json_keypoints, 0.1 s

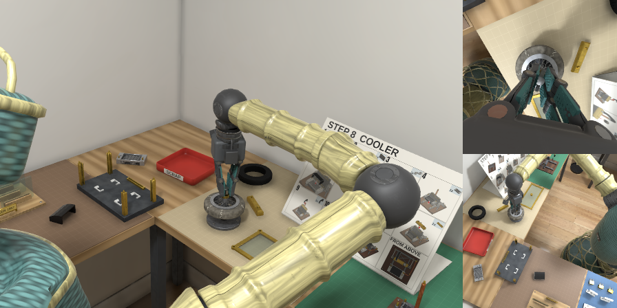R 732 -212 112, 1 0 -100, 42 -91 0, 13. Camera -397 -453 820, 87 18 -47, 23 -97 6
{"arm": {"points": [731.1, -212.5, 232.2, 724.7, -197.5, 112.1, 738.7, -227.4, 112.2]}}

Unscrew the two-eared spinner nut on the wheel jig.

{"arm": {"points": [730.4, -213.0, 232.7, 724.3, -205.0, 112.7, 737.6, -220.5, 112.7]}}
